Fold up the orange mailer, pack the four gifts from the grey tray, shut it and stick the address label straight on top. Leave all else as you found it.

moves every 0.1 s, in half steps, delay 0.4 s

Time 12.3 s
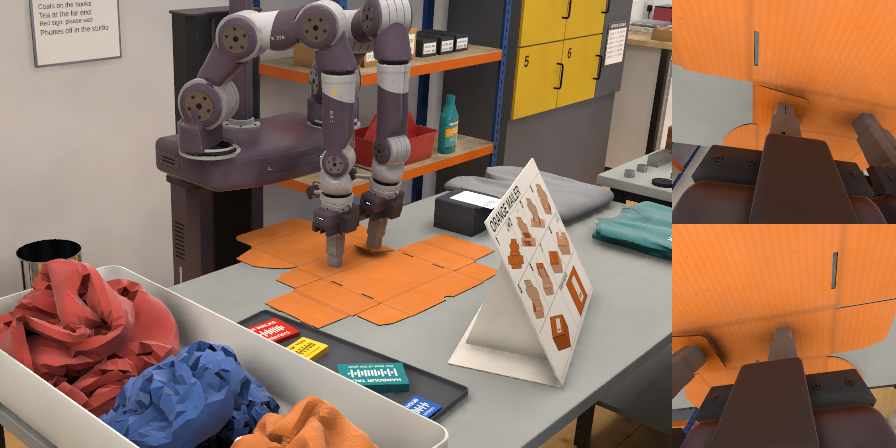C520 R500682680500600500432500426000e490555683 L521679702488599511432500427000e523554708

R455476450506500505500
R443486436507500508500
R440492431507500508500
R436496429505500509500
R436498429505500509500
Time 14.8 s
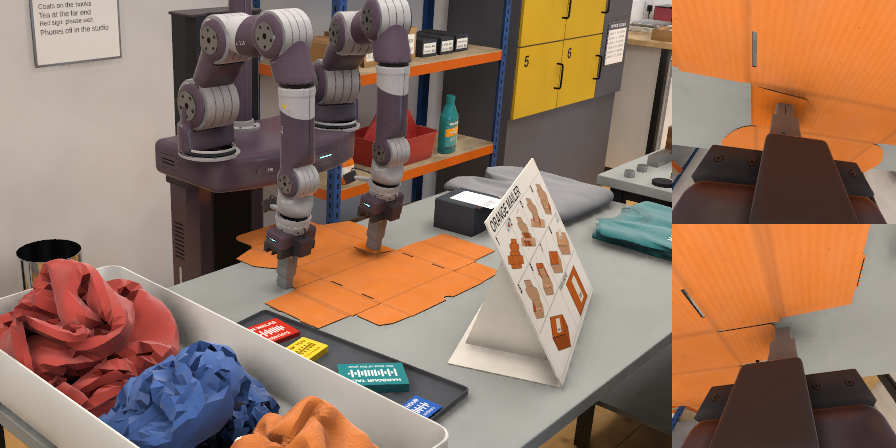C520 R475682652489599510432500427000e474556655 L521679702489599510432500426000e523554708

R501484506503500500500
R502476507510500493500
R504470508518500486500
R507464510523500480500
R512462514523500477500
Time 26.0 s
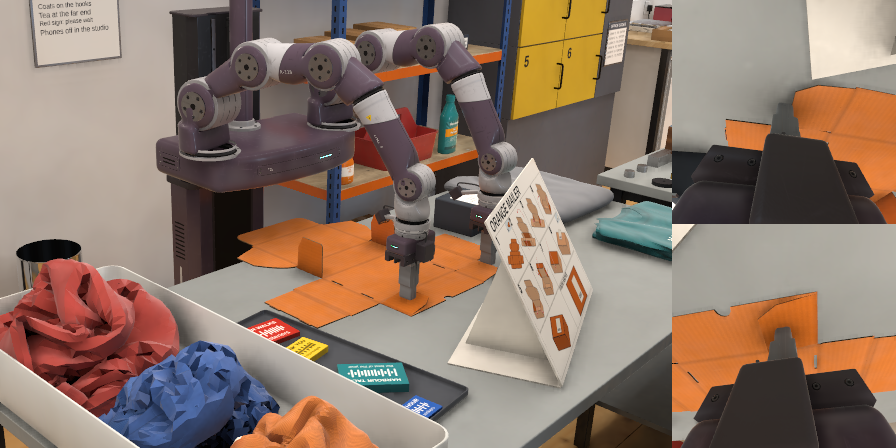C520 R536680639500600500432500427000e496571661 L583679689499600498431498427000e551568718

L475464473495500506500
L470474467506500495500
L464486462517500485500
L458498456520500480500
L455514453520500480500
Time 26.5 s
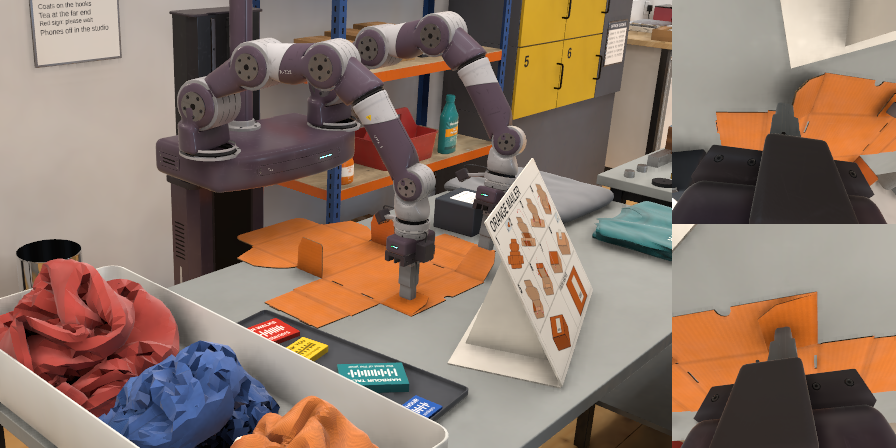C520 R536680639500600500432500427000e496571661 L580670686485598484433478429000e553563723

L457520452515500487500
L461512452
L463522459
L467534464
L475540473
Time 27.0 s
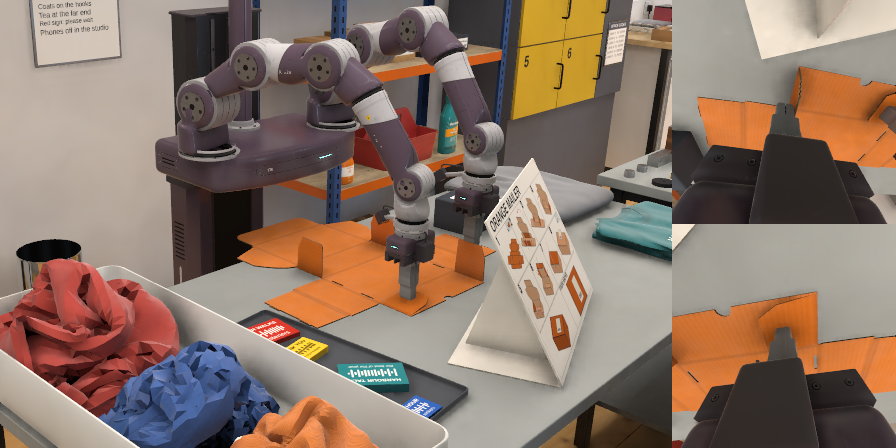C520 R536680639501600500432500427000e496571661 L571668675499600499432498427000e542560713

L483538482
L490530490
L495522494
L498520496
L501522498
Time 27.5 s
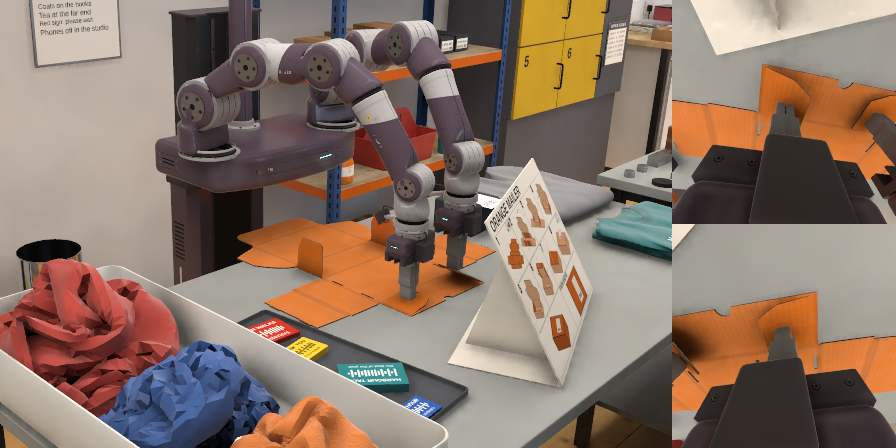C520 R536680639501600500432501427000e496571661 L562676666500600500432500427000e536568704

hold
L500518500
hold
hold
R495496496
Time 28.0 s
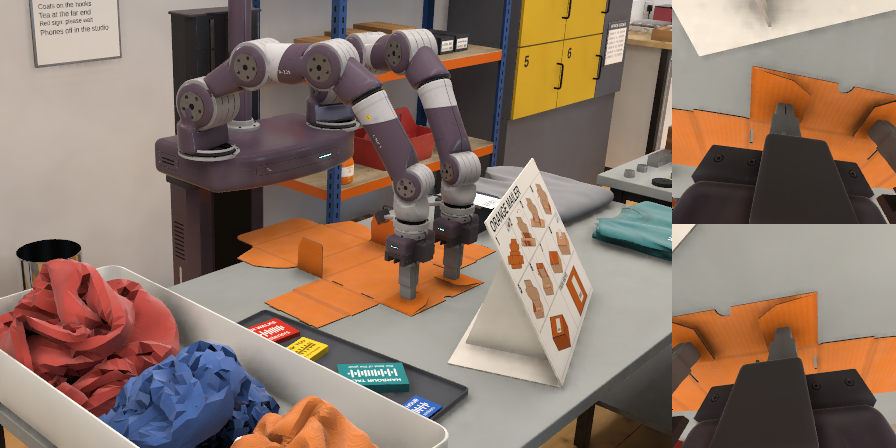C520 R536680639501600500432501427000e496571661 L561680665500600500432500427000e537570703

R492472491
R488438486
R485414486 L502518501
R479408494
R473414509
R466446544
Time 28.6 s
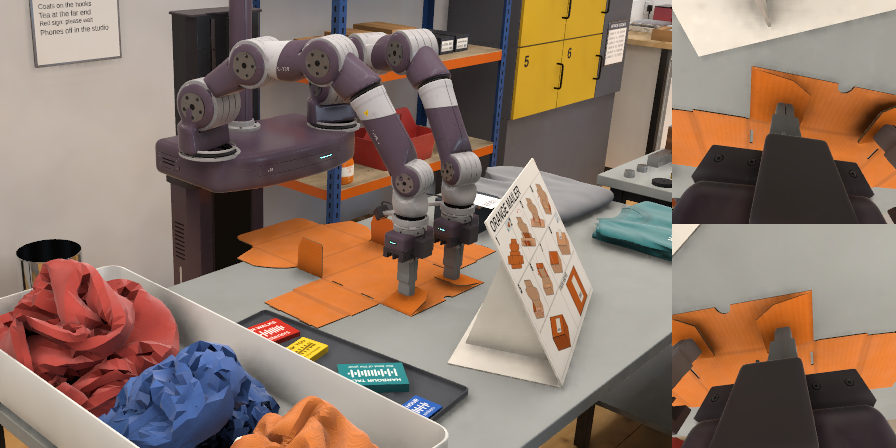C520 R534674637501600500432500427000e493566661 L561680665499600500432500427000e537570703

R461480581
R457504596
R455516594
R451536583
R448554571
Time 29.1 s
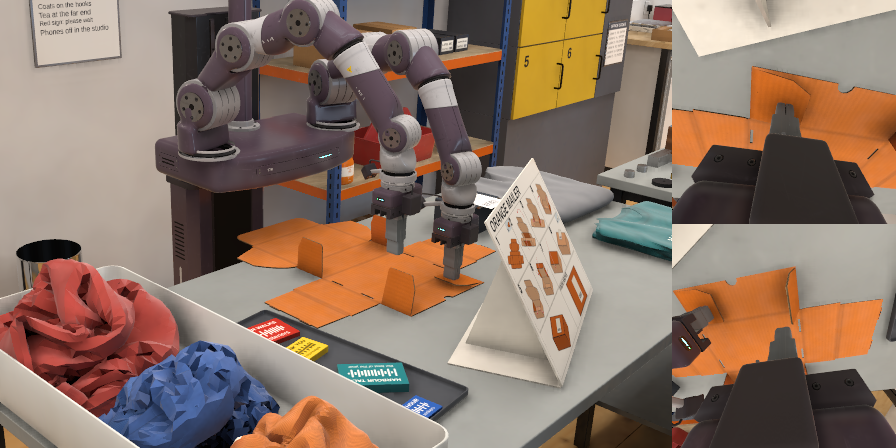C520 R527658646501600499432500427000e485549668 L561680665499600500432500427000e537570703

R447568560
R451572548502502501500
R467566530
R485556513
R496538505
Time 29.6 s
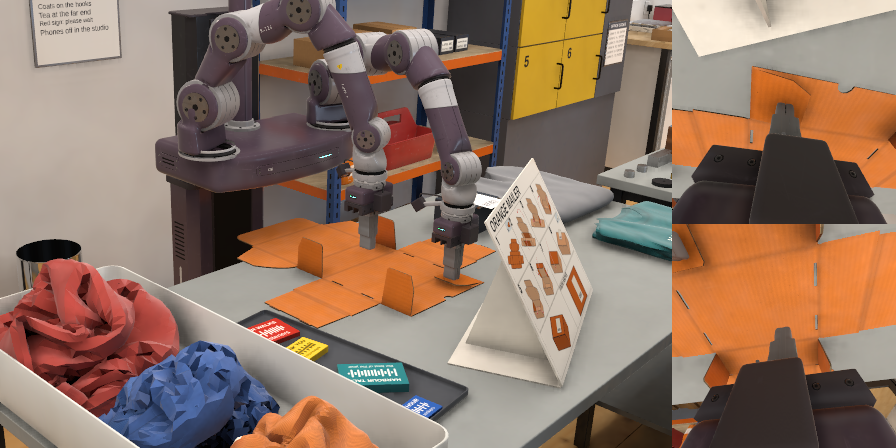C520 R515666665501600499432500427000e484547677 L561680665499600500432499427000e537570703

R500524500
R501518498
R501516498
R501512498
hold
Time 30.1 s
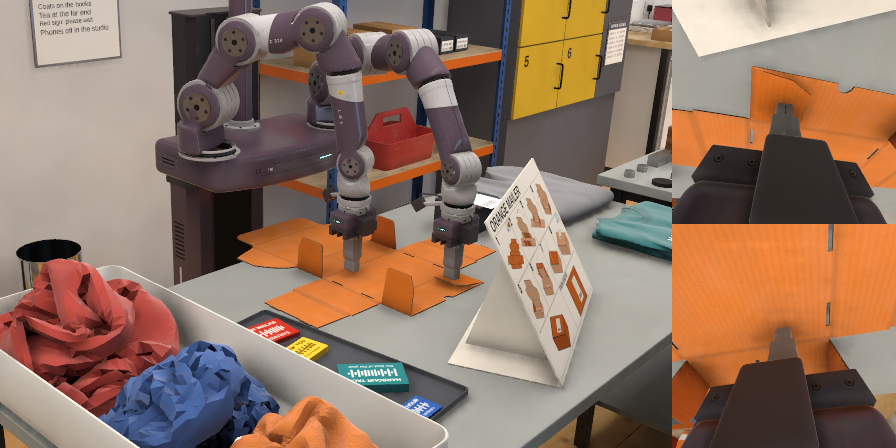C520 R509681671500600500431500428000e490557678 L561680665499600500432499427000e537570703

hold
R501516498 L505496504500502500540
R501518498 L508470509500502500540
R501500498500500500510 L501502498500500500540
R501500498500500500505 L496516495500498500540
L497512498500500500540
